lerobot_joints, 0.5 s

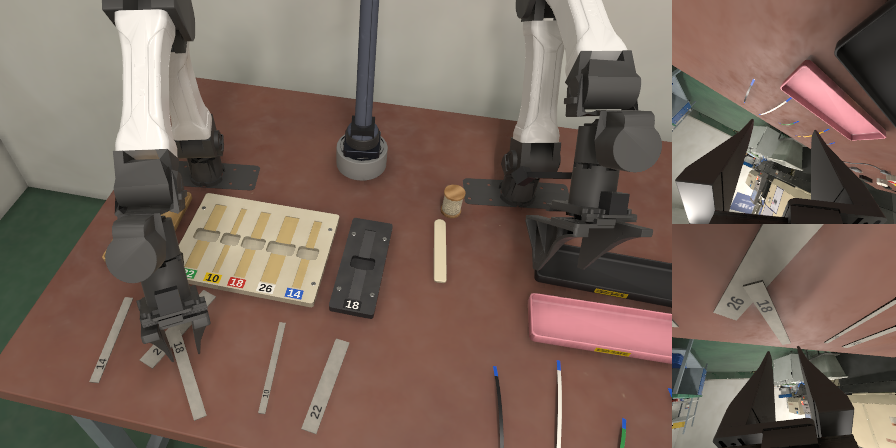R joints 8 10 115 18 81 -16, 467 -226 53, 57 24 -79, -44 89 -5, 34. L joints -6 -31 133 39 86 16, 316 302 122, 62 -1 -78, -28 93 -23, 75. Camera 838 23 767, -66 -6 -75, -9 100 0
{"right_j1.pos": 8.3, "right_j2.pos": 9.8, "right_j3.pos": 115.4, "right_j4.pos": 17.7, "right_j5.pos": 81.0, "right_j6.pos": -16.1, "right_grip.pos": 45, "left_j1.pos": -6.1, "left_j2.pos": -30.6, "left_j3.pos": 132.8, "left_j4.pos": 39.5, "left_j5.pos": 85.7, "left_j6.pos": 16.5, "left_grip.pos": 100}

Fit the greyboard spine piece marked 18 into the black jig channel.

{"right_j1.pos": 7.8, "right_j2.pos": 12.4, "right_j3.pos": 114.6, "right_j4.pos": 16.5, "right_j5.pos": 79.5, "right_j6.pos": -17.3, "right_grip.pos": 45, "left_j1.pos": -6.1, "left_j2.pos": -30.6, "left_j3.pos": 132.8, "left_j4.pos": 39.5, "left_j5.pos": 85.7, "left_j6.pos": 16.5, "left_grip.pos": 100}
